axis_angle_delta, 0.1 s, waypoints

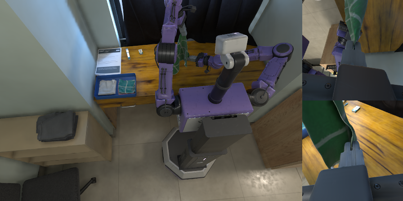R 493 18 209, 57 74 -36, 79 -61 0, 2. L 500 79 431, -15 -36 -92, 91 -42 2, 2. Base. Camera -342 318 1179, 47 0 -88, -8 -100 -4

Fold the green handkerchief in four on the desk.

right position: 0.5 -0.6 0.8; rotation: -0.59 0.40 0.70 4.7; gripper: 0.0
left position: 0.3 0.8 -0.4; rotation: 0.33 -0.20 -0.92 16.8; gripper: 0.0
base: 0.0 0.0 0.0
